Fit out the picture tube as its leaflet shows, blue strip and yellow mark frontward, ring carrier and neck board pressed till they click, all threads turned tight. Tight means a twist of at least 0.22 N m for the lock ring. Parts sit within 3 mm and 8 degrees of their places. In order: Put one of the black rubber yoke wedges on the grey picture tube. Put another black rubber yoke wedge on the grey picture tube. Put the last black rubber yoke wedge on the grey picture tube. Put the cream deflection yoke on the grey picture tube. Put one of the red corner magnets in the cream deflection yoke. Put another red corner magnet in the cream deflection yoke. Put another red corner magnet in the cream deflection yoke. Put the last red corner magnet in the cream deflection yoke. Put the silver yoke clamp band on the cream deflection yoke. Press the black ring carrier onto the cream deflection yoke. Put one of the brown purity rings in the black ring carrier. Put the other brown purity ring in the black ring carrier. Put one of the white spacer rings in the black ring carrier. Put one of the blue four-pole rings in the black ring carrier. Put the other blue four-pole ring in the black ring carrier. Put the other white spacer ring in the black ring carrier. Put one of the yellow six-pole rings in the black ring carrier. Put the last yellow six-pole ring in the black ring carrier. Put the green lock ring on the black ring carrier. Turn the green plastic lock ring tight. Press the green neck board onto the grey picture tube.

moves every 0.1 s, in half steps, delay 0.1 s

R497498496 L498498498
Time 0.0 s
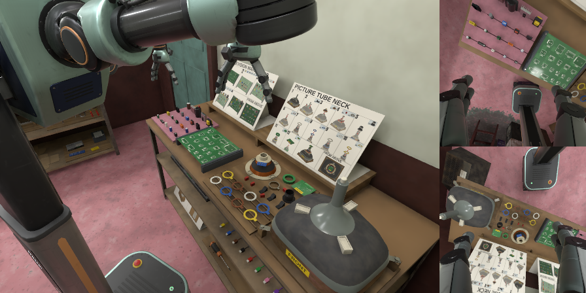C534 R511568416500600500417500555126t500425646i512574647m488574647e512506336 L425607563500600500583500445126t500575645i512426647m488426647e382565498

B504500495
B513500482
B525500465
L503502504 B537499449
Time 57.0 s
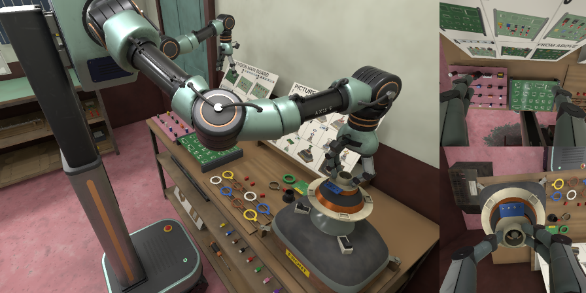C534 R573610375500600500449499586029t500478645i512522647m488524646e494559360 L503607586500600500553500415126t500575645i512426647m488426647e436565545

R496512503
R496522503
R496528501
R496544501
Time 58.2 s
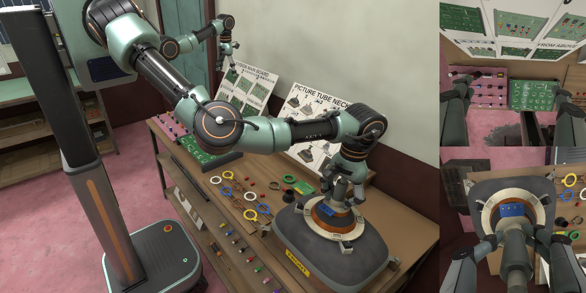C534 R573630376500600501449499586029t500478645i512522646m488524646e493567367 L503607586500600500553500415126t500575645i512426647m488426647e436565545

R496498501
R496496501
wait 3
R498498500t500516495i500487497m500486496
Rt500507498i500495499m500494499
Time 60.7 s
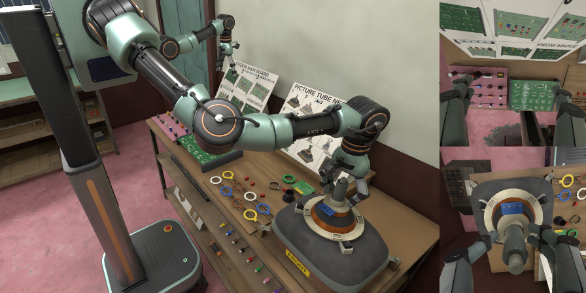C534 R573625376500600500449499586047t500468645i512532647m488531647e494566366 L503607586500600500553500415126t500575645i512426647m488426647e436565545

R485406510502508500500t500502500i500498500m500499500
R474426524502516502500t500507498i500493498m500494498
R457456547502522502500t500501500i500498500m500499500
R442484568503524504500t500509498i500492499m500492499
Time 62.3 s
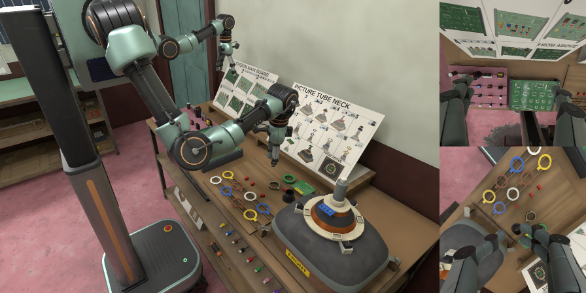C534 R538638432498600507517494598023t500480645i512520646m488520647e475591383 L503607586500600500553500415126t500575645i512426647m488426647e436565545

R450564581504530499500
R450566581504528499500
R451568577504528499500
R453572574502530500500
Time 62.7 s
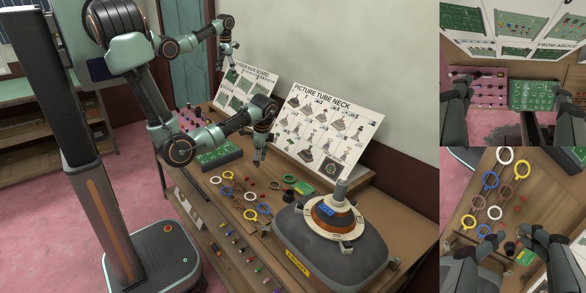C534 R528652449499600509537492592023t500480645i512520646m488520647e462600400 L503607586500600500553500415126t500575645i512426647m488426647e436565545

R456578568502530500500
R461582561504528499500
R470576543504522499500
R481560523502514498500
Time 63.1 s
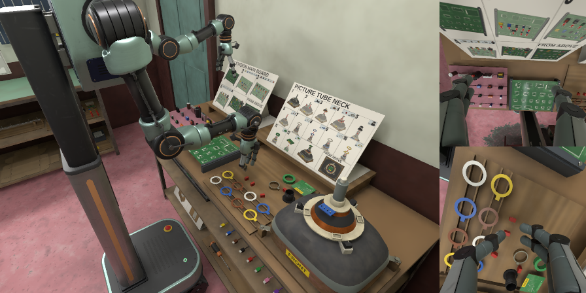C534 R519671464501599511557491581023t500480645i512520646m488520647e451602416 L503607586500600500553500415126t500575645i512426647m488426647e436565545

R493534507
R496514501
hold
hold
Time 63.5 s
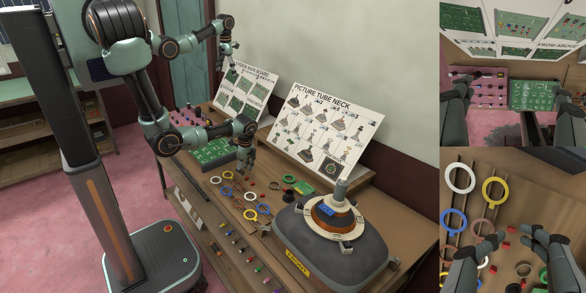C534 R518676465502599511559490580023t500480645i512520646m488520647e451602417 L503607586500600500553500415126t500575645i512426647m488426647e436565545

hold
hold
R500500498
R502500498
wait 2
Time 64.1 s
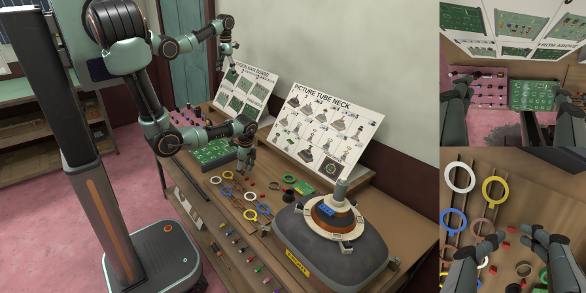C534 R518676465502599511559490580023t500480645i512520646m488520647e451602417 L503607586500600500553500415126t500575645i512426647m488426647e436565545

hold
R498518498
R496540499
R496544499
R498532500
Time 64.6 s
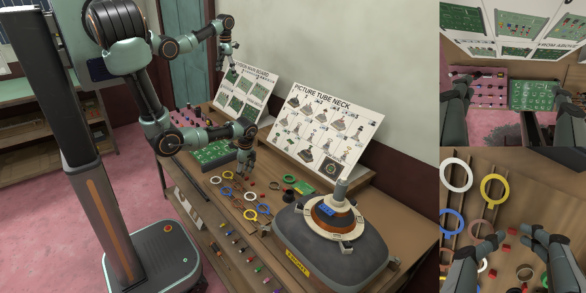C534 R518680465502599511559490580023t500480645i512520646m488520647e452602417 L502607586500600500553500415126t500575645i512426647m488426647e436565545

R498516500
hold
R498498498
Rt500504500i500496500m500496500
Ri500495500m500495500
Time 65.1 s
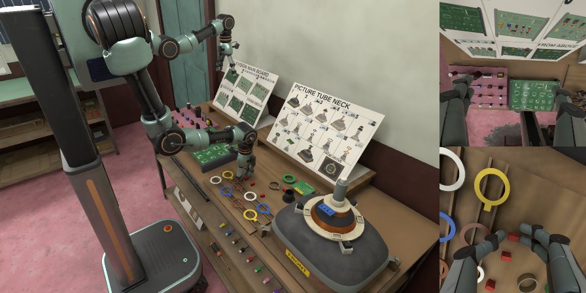C534 R518685465502599511559490580023t500480645i512520646m488520647e453601418 L503607586500600500553500415126t500575645i512426647m488426647e436565545

Rt500504500m500495500
Rt500504500i500495500m500495500
Rt500504500i500495500m500495500
Rt500499500i500495500m500499500
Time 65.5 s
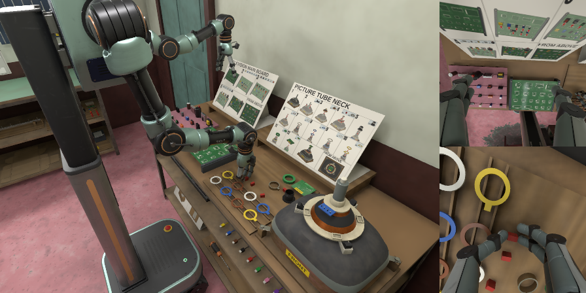C534 R518685465502599511559490580014t500484645i512515646m488515647e453602418 L503607586500600500553500415126t500575645i512426647m488426647e436565545

Rt500499500i500495500m500500499
Ri500495500
Ri500495500
Rt500501500i500499500m500499500
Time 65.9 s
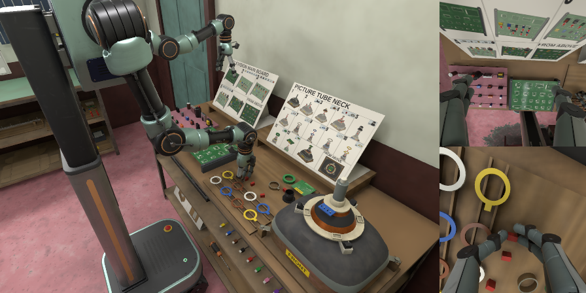C534 R518685465502599511559490580012t500483646i512509647m488515647e453602418 L503607586500600500553500415126t500575645i512426647m488426647e436565545

Rt500505498i500499499m500496499
Ri500499499
Ri500498499m500496499
Rm500495499
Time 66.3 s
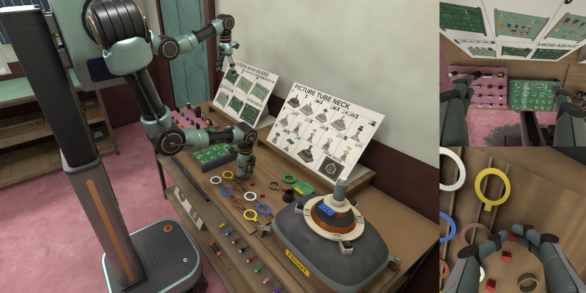C534 R518685465502599511559490580008t500485645i512506646m488515647e453602418 L503607586500600500553500415126t500575645i512426647m488426647e436565545

hold
hold
R500482498
R500466498
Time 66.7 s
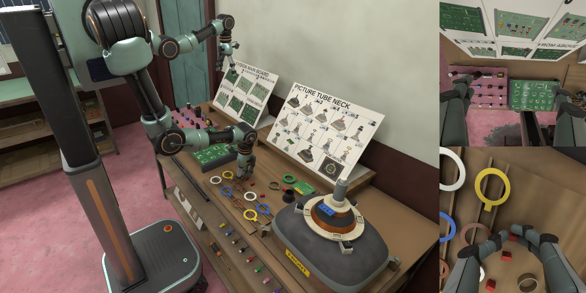C534 R518685465502599511559490580008t500485645i512505646m488515647e453602418 L503607586500600500553500415126t500575645i512426647m488426647e436565545

R501458496
R505458491500502500500
R520456475498508498500
R537456454497516494500
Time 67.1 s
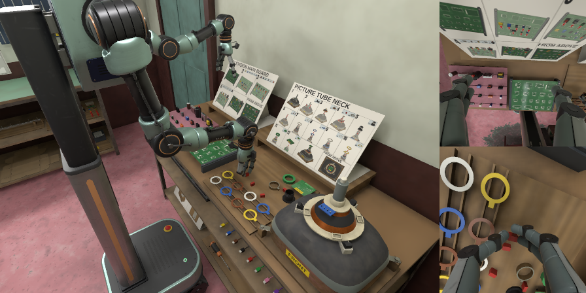C534 R519677464502599511559490580008t500485645i512505646m488515647e451602416 L503607586500600500553500415126t500575645i512426647m488426647e436565545

R553454437495520493500
R559454428495522493500
R563452423495524493500
R565452423493526493500
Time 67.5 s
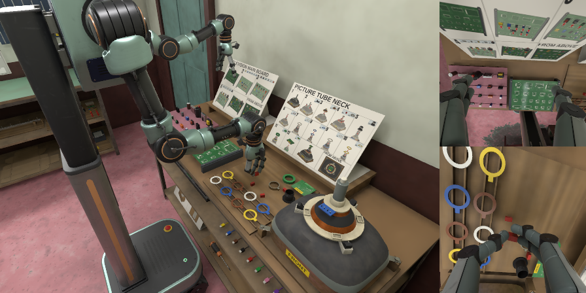C534 R531667450509599507571489570008t500485645i512505646m488515647e458601404 L503607586500600500553500415126t500575645i512426647m488426647e436565545

R565454425493524493500
R565454423493524493500
R564454421493524493500
R563456423491524493500
